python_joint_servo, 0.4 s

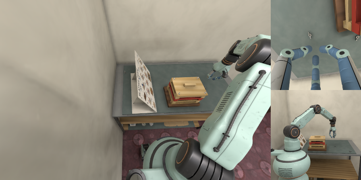R joints 39 49 66 2 59 -82, 498 -413 159, 2 -4 -100, 74 67 -1, 21, tips 0 -19 146, 15 9 146, -16 9 146. Torso joints 319. Base. Camera 38 206 737, 54 -3 -84, -5 -100 0
arm.servo_j([0.683, 0.862, 1.152, 0.033, 1.030, -1.430])
arm.gripper.move(0.021)
arm.move_thumb(0.000, -0.019, 0.146)
arm.move_index(0.015, 0.009, 0.146)
arm.move_middle(-0.016, 0.009, 0.146)
torso.move(0.319)
base.move(0.000, 0.000, 0.000)

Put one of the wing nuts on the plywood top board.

arm.servo_j([0.708, 1.117, 0.917, 0.056, 1.046, -1.712])
arm.move_index(0.016, 0.009, 0.146)
